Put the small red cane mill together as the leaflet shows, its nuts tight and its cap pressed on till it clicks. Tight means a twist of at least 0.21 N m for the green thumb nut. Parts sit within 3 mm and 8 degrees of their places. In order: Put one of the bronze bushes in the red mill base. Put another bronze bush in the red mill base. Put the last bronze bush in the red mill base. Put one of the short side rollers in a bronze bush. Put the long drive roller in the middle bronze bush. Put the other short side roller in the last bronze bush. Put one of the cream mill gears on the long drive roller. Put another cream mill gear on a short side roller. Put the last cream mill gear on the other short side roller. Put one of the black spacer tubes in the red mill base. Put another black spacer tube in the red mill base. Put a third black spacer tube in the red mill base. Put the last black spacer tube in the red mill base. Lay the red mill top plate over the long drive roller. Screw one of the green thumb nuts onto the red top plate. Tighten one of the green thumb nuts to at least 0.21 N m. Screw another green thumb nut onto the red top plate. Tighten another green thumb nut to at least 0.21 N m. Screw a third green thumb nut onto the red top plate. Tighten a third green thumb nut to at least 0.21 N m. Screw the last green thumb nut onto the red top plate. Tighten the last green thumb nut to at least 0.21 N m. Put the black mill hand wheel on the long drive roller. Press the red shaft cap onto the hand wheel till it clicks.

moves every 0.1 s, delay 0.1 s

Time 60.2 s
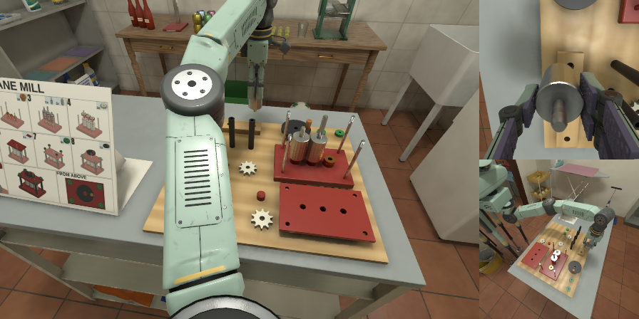C545 R514584413500600500487500401043e480549332 E490545

R552482485
R549482479
R546482475
R540483472
R533485470
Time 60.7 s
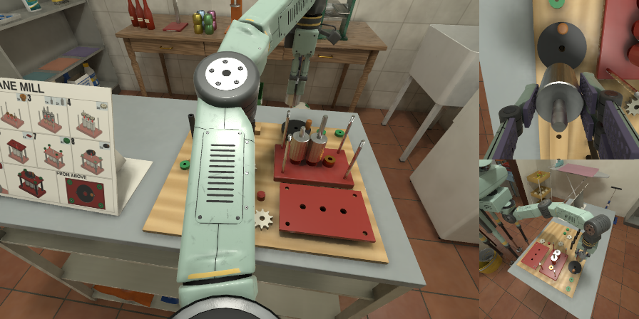C545 R540575403499600500487500401043e494544331 E490545

R530485464
R530485457
R528486451
R524489449
R518496449
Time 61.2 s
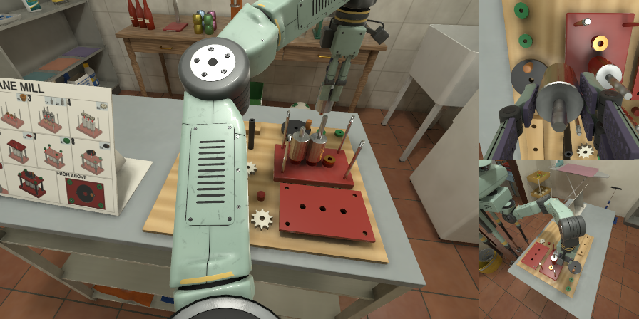C544 R556569381500600501487501401043e490539329 E490545

R514502453
R509512464
R505522478
R501534491e488512504
R500540497e489515505
